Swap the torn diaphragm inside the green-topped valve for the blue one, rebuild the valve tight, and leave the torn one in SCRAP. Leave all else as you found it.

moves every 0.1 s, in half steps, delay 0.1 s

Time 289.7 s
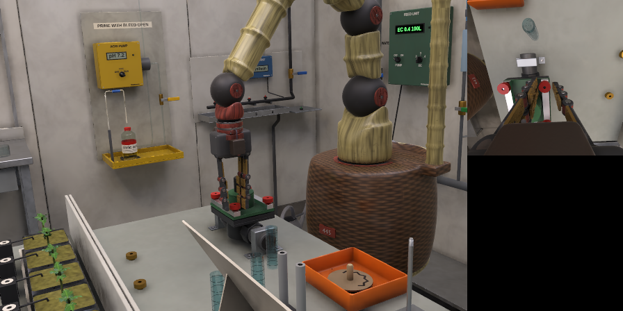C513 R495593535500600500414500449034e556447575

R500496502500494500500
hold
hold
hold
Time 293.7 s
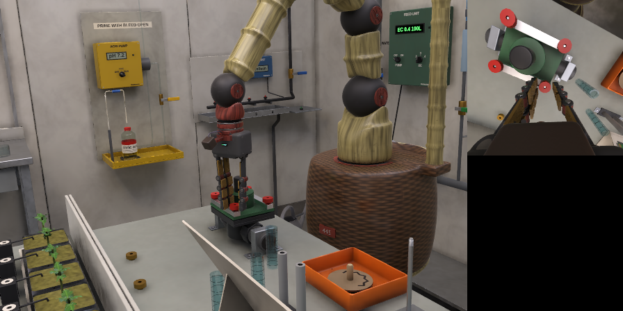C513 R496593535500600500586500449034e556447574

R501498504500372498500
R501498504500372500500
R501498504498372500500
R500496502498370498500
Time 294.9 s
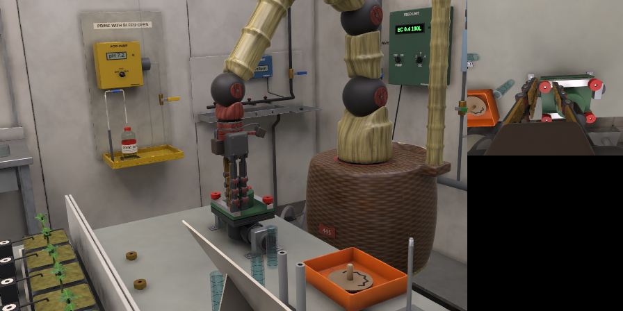C513 R496593535500600500445500584034e556447575

R500496502498372500500
R502496502498372500500
R502496502500372500500
R500498502500370500500
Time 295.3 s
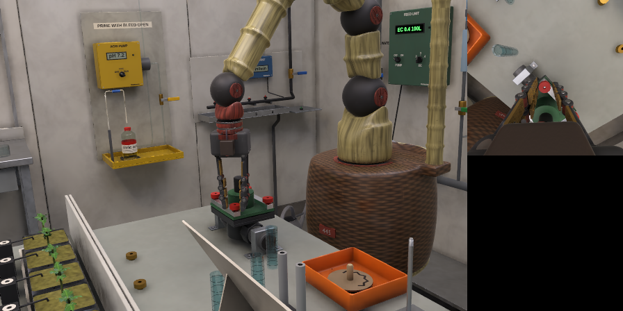C513 R495593535500600500402500521034e556447575

R500498500500370500500
R500498502498370498500
R502496502498372498500
R503496504498372500500
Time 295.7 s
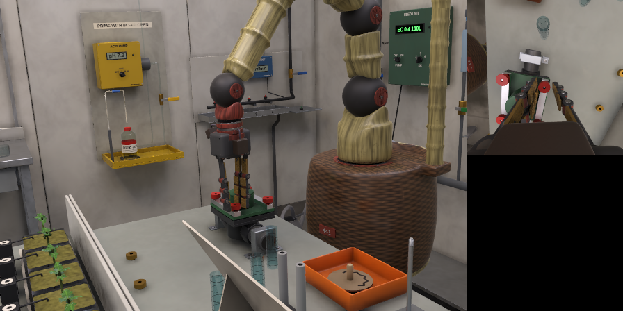C513 R495593535500600500423500436034e556448574

R502496502500380500481
R502496502500420500500
R500496500500466500500
hold
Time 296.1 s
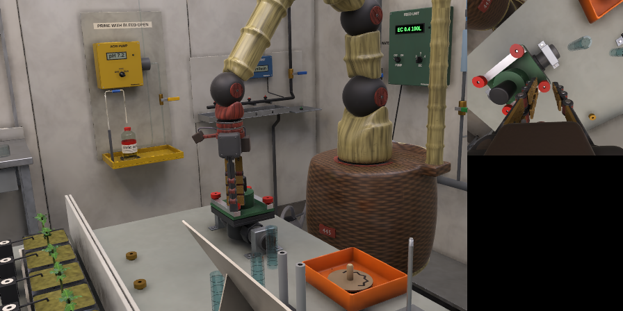C513 R496593535500600500491500400034e556447574

R501498504
hold
hold
hold
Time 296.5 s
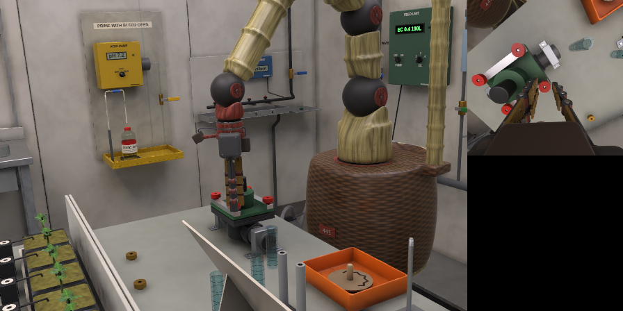C513 R496593535500600500492500400029e556447574

hold
hold
hold
hold
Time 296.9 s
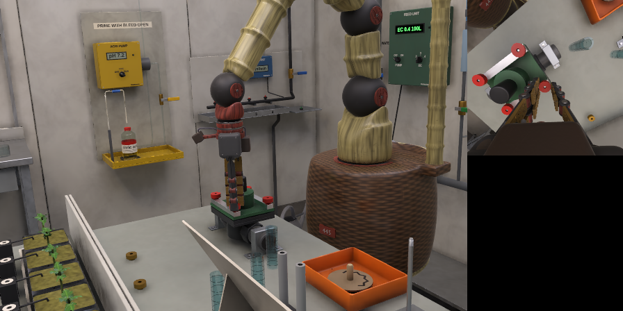C513 R496593535500600500492500400025e556447574

hold
hold
R500496500500550500500
R500496500500598500500
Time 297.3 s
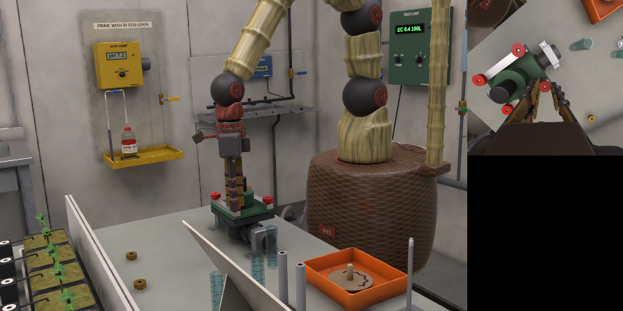C513 R496593535500600500490500400025e556447574

R500496500500626502500
R500496500500630502500
R500496500500630502500
R500496500500630500500
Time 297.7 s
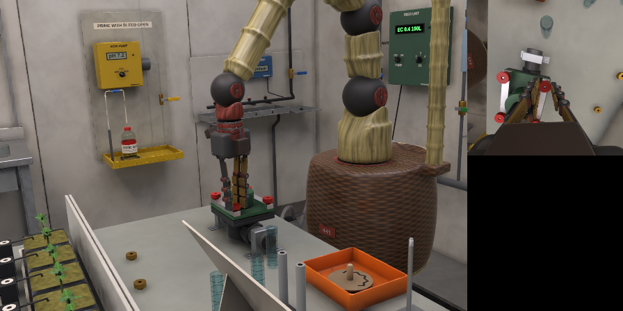C513 R496593535500600500419500442025e556447575

R500496500500630500500
R500496500500630500500
R500496500500630500500
R500496500500626500500
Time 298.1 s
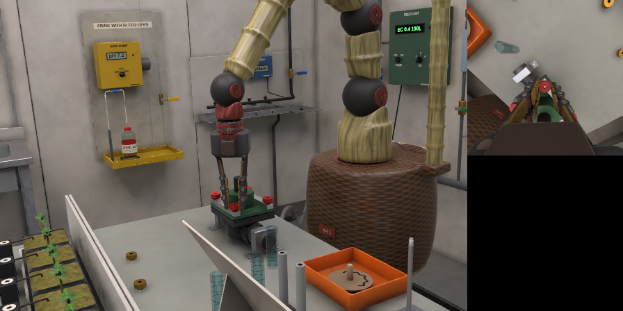C513 R496593535500600500404500526025e556448575

R500496500500602500500
R500496500500576500500
R500496500500562500500
R500496500500558502500
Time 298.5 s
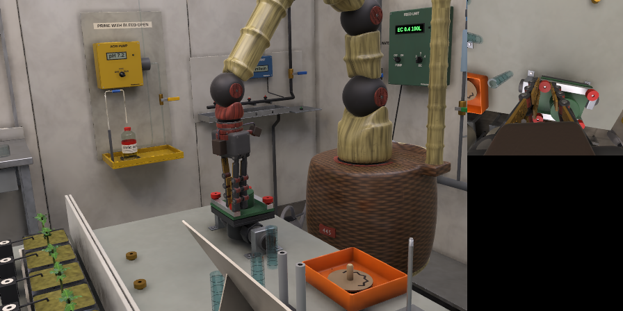C513 R496593536500600500439500579025e556447575

R500496500500558502500
R500496500500558502500
R500496500502558502500
R500496500502558500500
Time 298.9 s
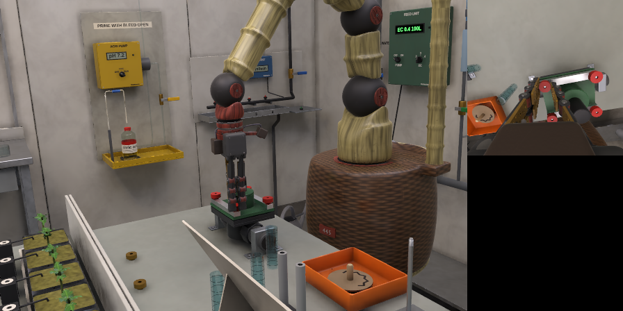C513 R496593535500600500475500597025e556447575

R500496500500558500500
R500496500500558502500
R500496500500558502500
R500496500500558502500
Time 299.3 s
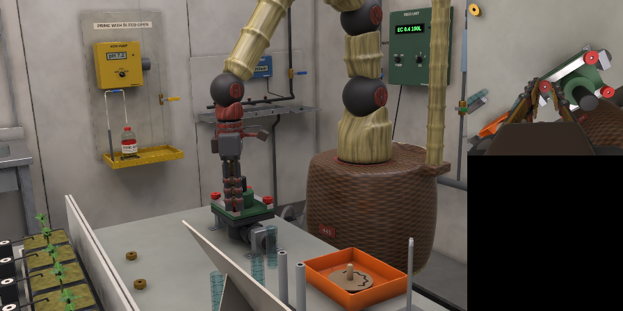C513 R496593535500600500513500599025e556448575

R500496500500558502500
R500496502500558502500
R500496502500558500500
R498496502500556500500
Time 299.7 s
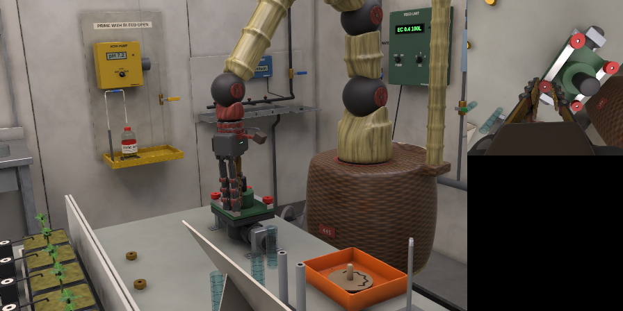C513 R496593535500600500550500586025e556447575

R498496502500544500500
R498496502500530500500
R500496502500522500500
R500496502500520500500
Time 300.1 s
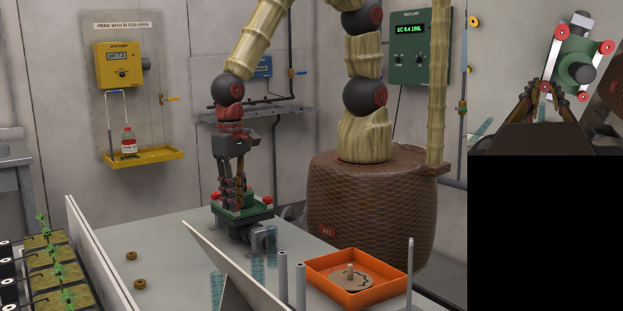C513 R496593535500600500572500570024e556447575

R500496502500520500500
R498496502500520500500
R498496502500520500500
R498496502500520500500
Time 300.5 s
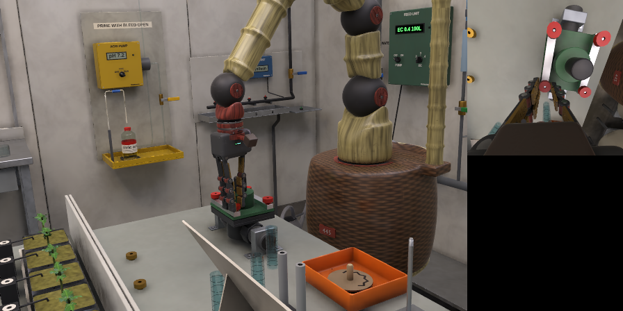C513 R496593535500600500580500560024e556447575

R498496502500520500500
R498496502500520502500
R500496502500520502500
R498496502500520500500
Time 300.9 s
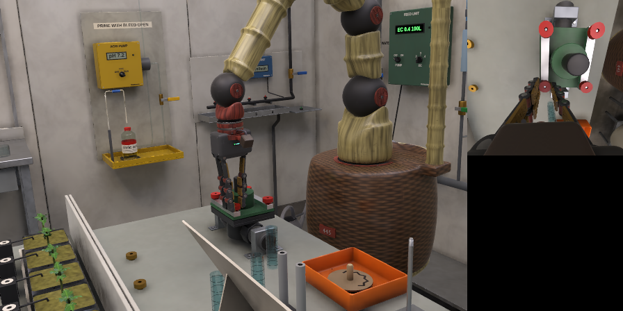C513 R496593535500600500586500550024e556447575

R498496502500520500500
R498496502500520500500
R498496502500520500500
R498496502500520500500
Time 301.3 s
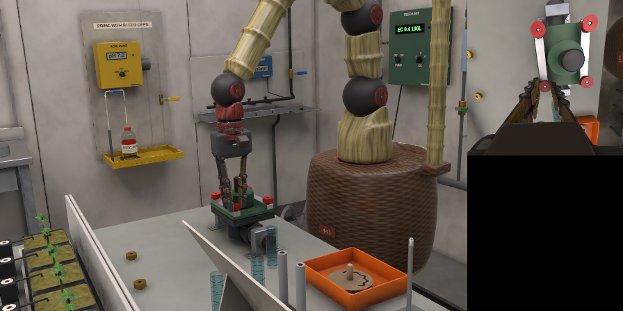C513 R496593535500600500593500537024e556447575

R498496502500522500500
R498496502500522502500
R499496504500520502500
R499496504500520500500
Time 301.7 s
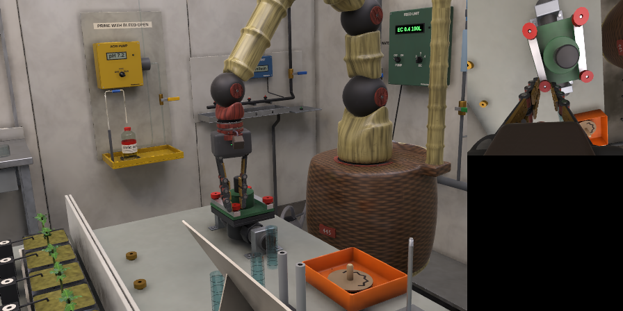C513 R496593535500600500597500524024e556447575

R499496504500520500500
R501496504500520500500
R501496504500520500500
R501496504500522500500
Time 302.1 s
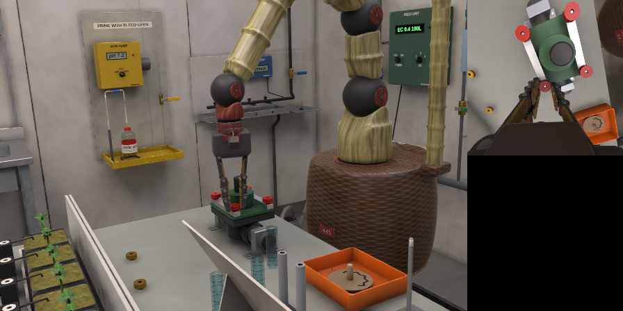C513 R496593535500600500599500512024e556447575

R501496504500522500500
R501496504502520500500
R501496504502520500500
R501496504500520500500
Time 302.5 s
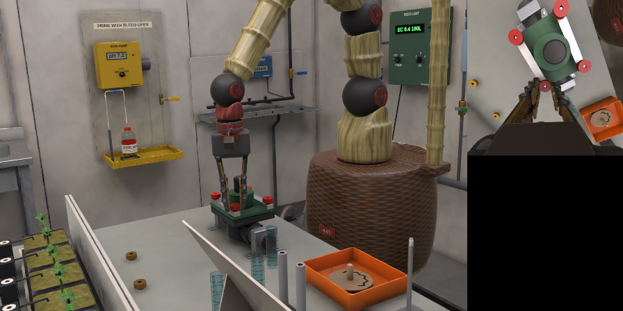C513 R496593535500600500600500499024e556447575

R501496504500500500500
hold
hold
hold
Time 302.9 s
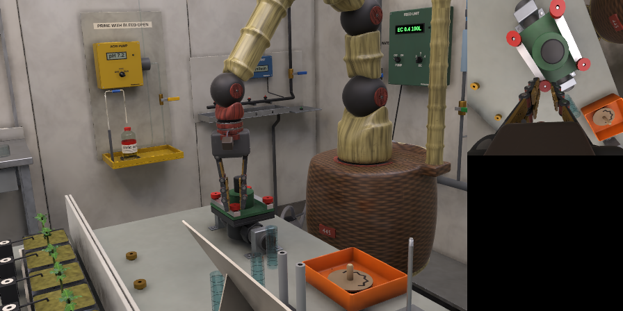C513 R496593535500600500600500497024e556447575

hold
R501496504500498500512
hold
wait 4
R500498502
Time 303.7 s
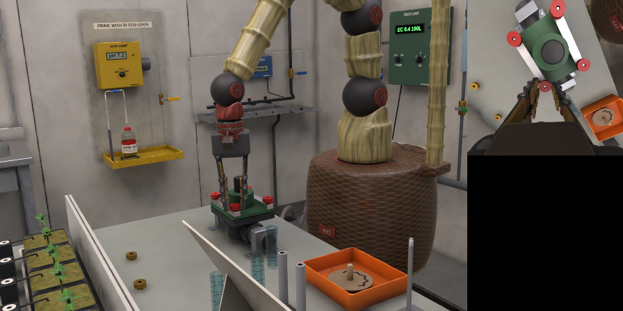C513 R496593535500600500600500497032e556447575

hold
hold
hold
R502478502
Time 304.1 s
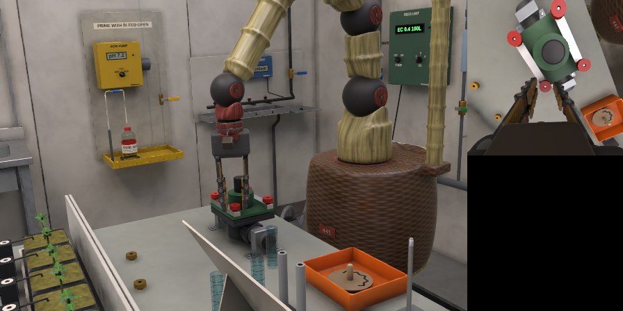C513 R496593535500600500600500497036e556447575

R502456502500494500503
R503432504500462500500
R507422507500426500500
R519422513500400500500
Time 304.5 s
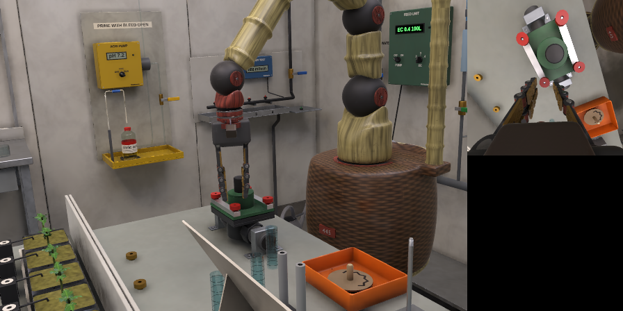C513 R496584535500600500599500514039e560445577

R537434521500390498500
R558456533500386498500
R573476540500386498500
R578496543500390498500
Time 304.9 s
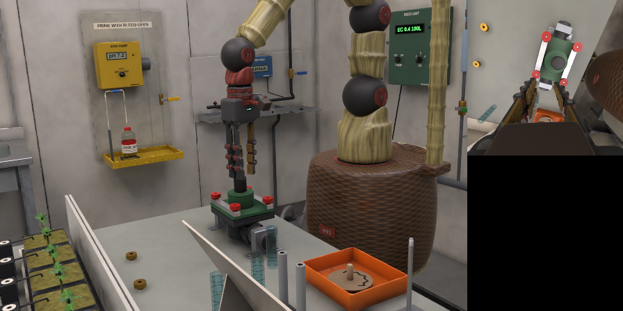C513 R505573540500600500562500578039e571439584

R571512541500394498500
R546542527500396498500
R521570514500400498500
R505580505502414498500
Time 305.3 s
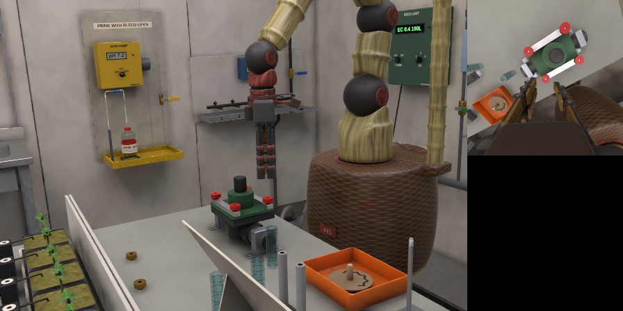C513 R517578546500600500493500600040e580437590

R498568502500432500500
R501550504500460500500
R506534507498486500475
R503516505
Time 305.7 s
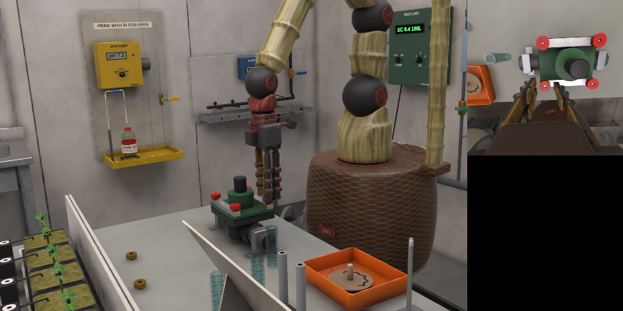C513 R517592546501600501454500589039e572441584

hold
R498496500500500500500
hold
R500498502
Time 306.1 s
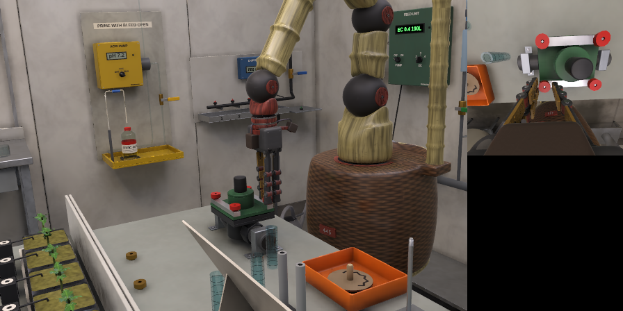C513 R517593546500600500455500589028e570442583

hold
hold
hold
hold
